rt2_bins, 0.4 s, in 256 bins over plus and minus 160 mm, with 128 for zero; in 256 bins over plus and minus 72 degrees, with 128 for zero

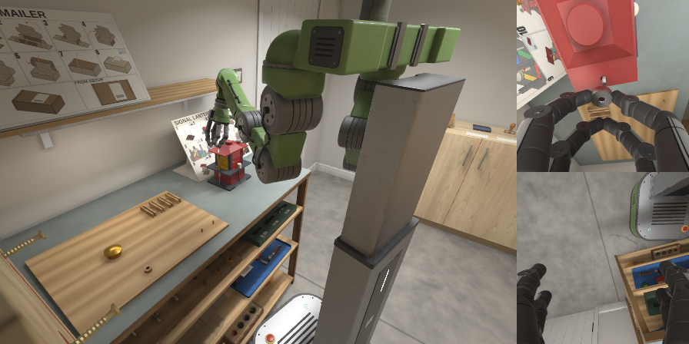R 164 -464 89, 0 0 -100, 0 100 0, 126, tips 18 -74 147, 18 74 147, -18 74 147, -18 -74 147. L 558 117 213, -1 29 -96, -100 -1 0, 19, tips 18 16 146, 18 -19 146, -18 -4 146, -18 6 146. Base. Camera -325 650 635, 66 -58 -48, -65 -76 3

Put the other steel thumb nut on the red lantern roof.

0 128 128 128 128 128 128 0 128 128 128 128 128 128 128 128 128 128 128 128 126 125 123 128 128 128 247 128 128 128 128 128 128 128 128 128 128 128 128 128 128 128
